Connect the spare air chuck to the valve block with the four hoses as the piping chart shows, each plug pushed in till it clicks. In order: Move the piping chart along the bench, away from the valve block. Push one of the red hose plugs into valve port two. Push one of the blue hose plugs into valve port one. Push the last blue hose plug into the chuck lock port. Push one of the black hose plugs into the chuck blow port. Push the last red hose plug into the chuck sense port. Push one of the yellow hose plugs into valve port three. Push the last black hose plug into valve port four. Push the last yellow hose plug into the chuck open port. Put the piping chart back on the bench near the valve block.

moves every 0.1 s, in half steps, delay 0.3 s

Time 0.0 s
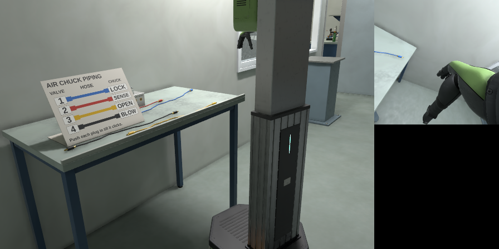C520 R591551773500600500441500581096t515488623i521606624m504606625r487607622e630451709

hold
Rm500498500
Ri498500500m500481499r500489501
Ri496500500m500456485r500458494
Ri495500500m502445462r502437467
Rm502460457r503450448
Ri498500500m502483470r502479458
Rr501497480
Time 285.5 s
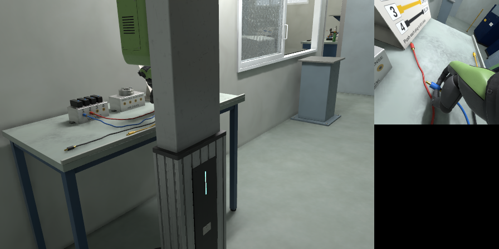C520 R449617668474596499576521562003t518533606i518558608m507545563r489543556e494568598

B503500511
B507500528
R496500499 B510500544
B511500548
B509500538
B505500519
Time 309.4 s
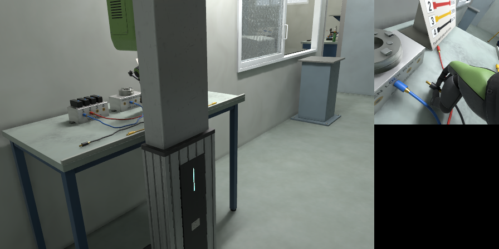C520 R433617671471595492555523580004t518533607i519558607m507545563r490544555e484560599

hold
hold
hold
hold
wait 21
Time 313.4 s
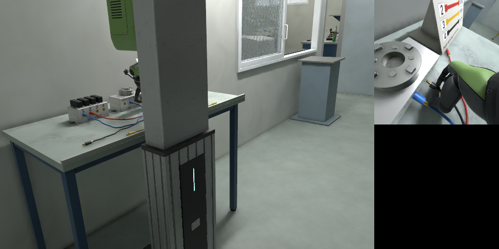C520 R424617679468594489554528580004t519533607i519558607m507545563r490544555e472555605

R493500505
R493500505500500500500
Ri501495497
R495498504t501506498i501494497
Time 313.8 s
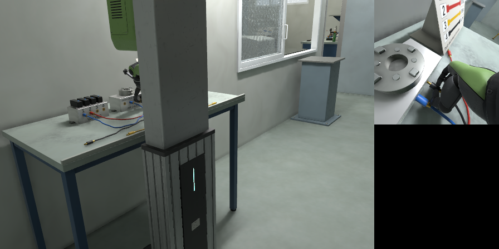C520 R422617680468594489554528580004t519533606i519558607m507545563r490544555e470554606

Rt501507497i501493496
Rt502508496i501492495
Rt502509496i501491495
Rt502514493i502487492r500499501
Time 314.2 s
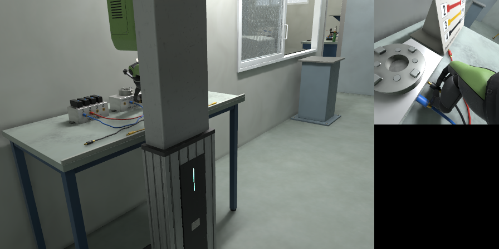C520 R422617680467594488554529579003t518533606i519558607m507545563r490544555e469554607

R497498503t503521488i504481487m500500501
Ri504480486
Rt503521488i503478484m500501500
R494498502m500500499
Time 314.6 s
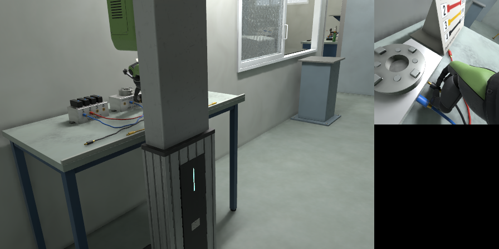C520 R422617680467594488554529579002t518534606i521558607m507545563r490543556e469554607

R493498505500500500500r500501499
R489498506
R486498507499500503500
R484496508
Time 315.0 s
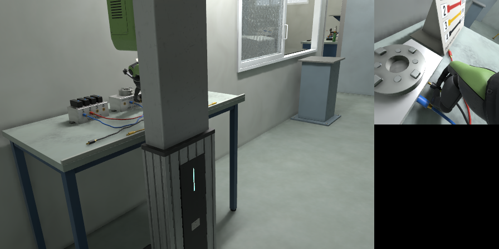C520 R422617681467594488554529579001t517535605i518558607m507545563r490543556e469553607

R484496508
R482494509
R481496511
R479494512501498502500
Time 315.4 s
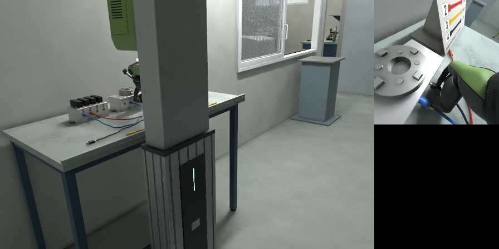C520 R421617681467594488554529579001t517535605i518558607m507545563r490544555e468552608

R476494515t504521487i505479486
R474494516501498502500
R473494519
R471494519501498502500
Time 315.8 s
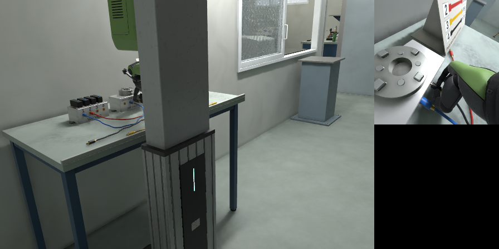C520 R420617682466593487554530578001t516535605i518558607m507545563r490544555e466551609

R495506504499500498500
hold
hold
R491504503
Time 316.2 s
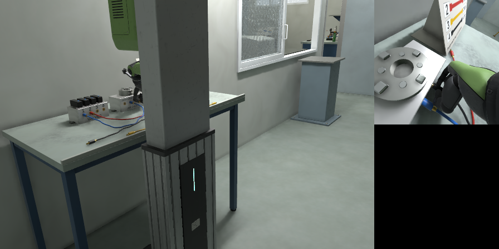C520 R420617682466593487555531578001t513536605i518558608m507545563r490544555e464550610

R493504505
hold
R497504503500500500500
hold
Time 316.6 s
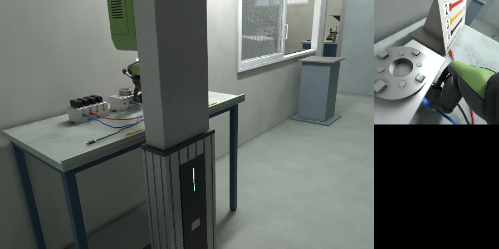C520 R420617682467593487555531578001t515535605i518558607m507545563r490544555e465551609

hold
hold
R499502503500500500500
hold
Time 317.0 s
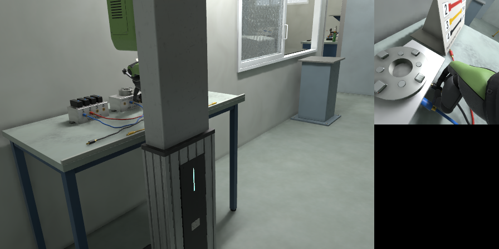C520 R420617682466593487555530578001t515535605i518558607m507545563r490544555e466551609

hold
hold
R499502503500500500500
hold
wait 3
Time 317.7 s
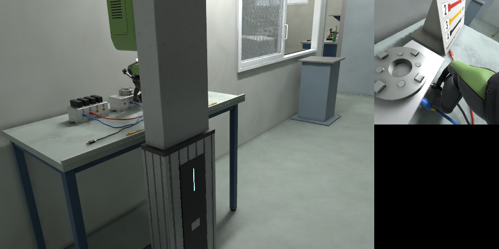C520 R420617682466593488555530578001t515535605i518558608m507545563r490544555e466552609

Rt503513494i503487493
Rt500501500i500498500
Rt500499500i500501500
Rt500497501i500502500
Rt501496500i500503499
Rt501495499i499506499m500499502r500499502
R500502500t502495500m500499506r500499505
Rt502496500m500500507r500499505
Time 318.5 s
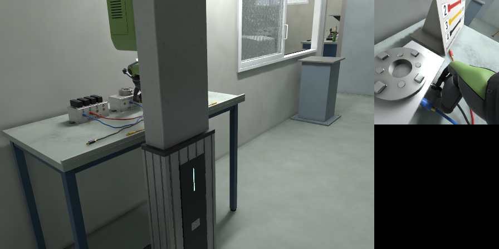C520 R420617682466593488555530578004t514533606i518560608m507545563r490544555e467552609

R499500498497504499500t502499501m500500506r500499505
R499500496493512498500t501502500m500500506r500499505
R499500496491516499500i500499500r500499504
R502502495496512500500t500502500r500499503
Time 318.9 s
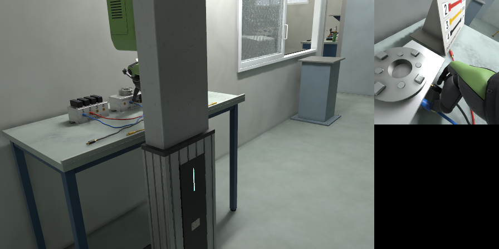C520 R420617682466593488555530578013t516527606i517565607m507544568r490542560e466552609

R505500496r500499502
hold
hold
hold
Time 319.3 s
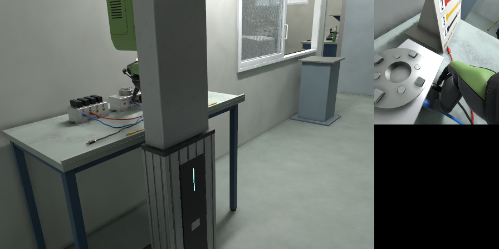C520 R420617682466593486561533572011t517528606i517565607m507544573r490541565e464550610

Rt500504500i500496500
hold
Ri500496500
Rt500498500i500495500
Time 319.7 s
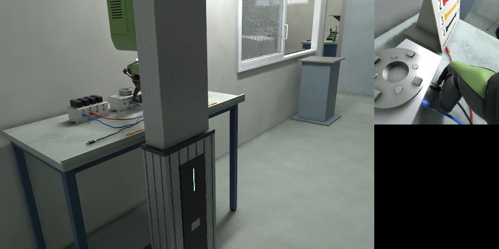C520 R421617681465593487562533571010t517529606i518565607m507544574r490540566e465551609

hold
Ri500495500
Rt501508497i501494497m499500499r500500499
Rt502517492i503487491m500500497r500500497
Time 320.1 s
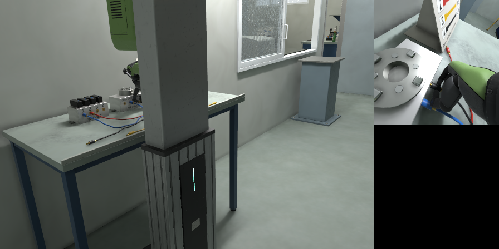C520 R421617681466593487562533571005t517532607i518560608m507544574r490540566e465551609

Rt503524487i504482486
Rt503521488m500500497r500500497
Rt503522488i505480487m500500497r500500497
Rm500500497r500500497
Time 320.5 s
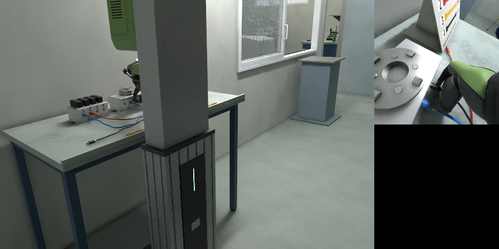C520 R421617681466593487562533571004t517531606i519557607m506544573r490540566e465551609

Rm500500497r500500497
hold
Rt503521487i505479485m500500497r500501497
hold
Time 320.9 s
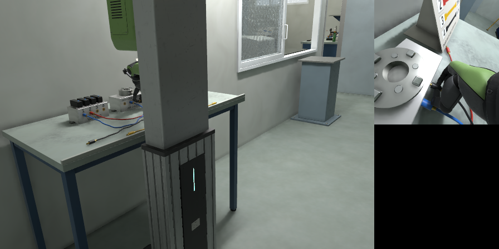C520 R421617681466593487562533571001t517534606i519557607m507544568r490540561e465551609

R497498499m500500497
R497496499m500501498r500501499
hold
R496498501
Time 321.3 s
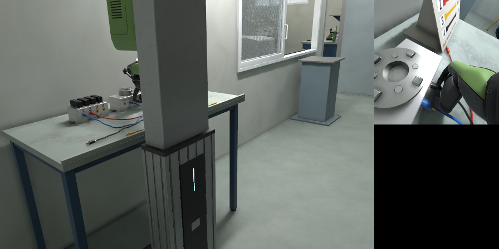C520 R421617681466593487562533571001t517534606i519557607m507544565r490541557e465551609

R493498503498500501500r499501499
R491496503
R488496507
R484496508
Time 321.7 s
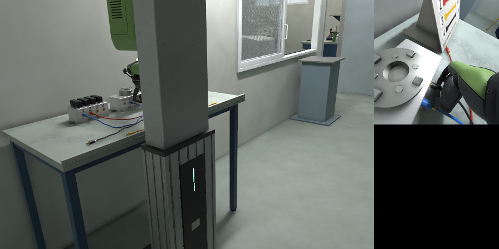C520 R421617681466593487562533571001t517535606i518557607m507545563r490542557e465551609

R482494509499498503500
R478492508
R476490511
R475490514
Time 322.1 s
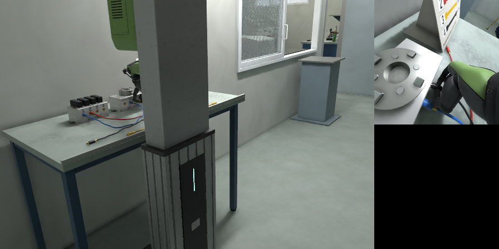C520 R420617681465593486562534570001t516535605i518557607m507545563r489543556e463549610

R474490516501498504500
R475494514
R476492515501498502500
R474492516501498502500
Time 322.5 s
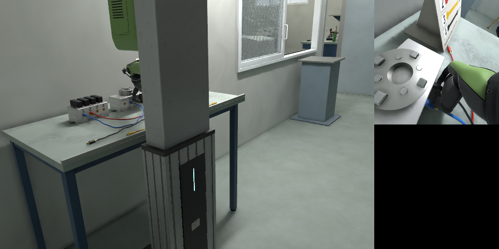C520 R419617682465592485562535570001t516536605i518558608m507545563r489543556e461548611

R471492519501498502500
R470490522501498504500
R476488522501498502500
R496502501500500500500
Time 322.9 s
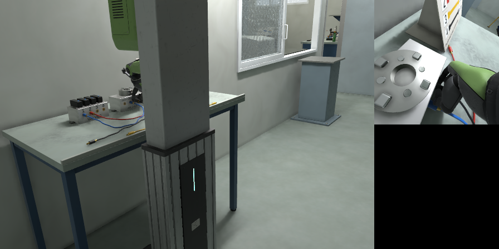C520 R418617682464592484562536569000t513537603i518558608m507545563r489543556e459545613

hold
hold
hold
hold
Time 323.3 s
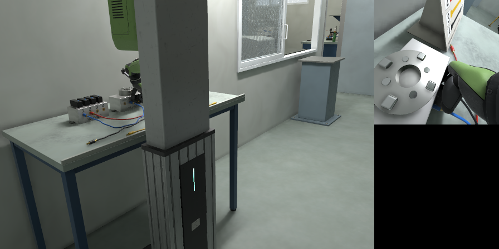C520 R416618683464592483562538569000t513538603i518556609m507546562r489543556e457543614

hold
R495504504500500500500
hold
hold
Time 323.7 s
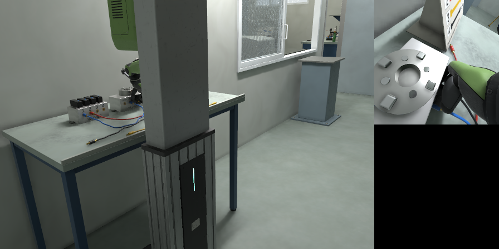C520 R417618683464592483563537568000t514538603i518556609m507546562r489543556e457544614

hold
Rt505515493i504483487
Rt502506497i501492495m500500501
Rt500499500i500500501
Rt500498500i500501500
R498504501t501496500i500502499
